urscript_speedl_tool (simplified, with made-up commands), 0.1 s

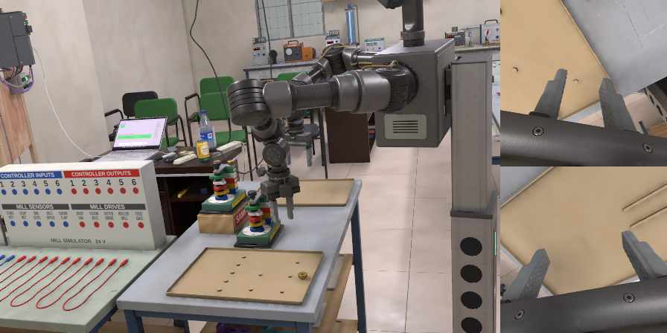R 125 595 2065, 0 100 0, -82 0 58, 86. L 30 613 1549, 0 100 0, 91 0 42, 39. Base. Camera 746, -3 27 96, 99 12 0

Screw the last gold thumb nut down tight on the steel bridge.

right: speedl(in_tool([0.000, 0.000, 0.000, 0.00, 0.00, 0.00]), a=5)
right: rq_move(56)
left: speedl(in_tool([-0.166, -0.069, 0.066, -0.01, 0.00, -1.14]), a=5)
left: rq_move(164)
set_base([0.000, 0.000, 0.00])
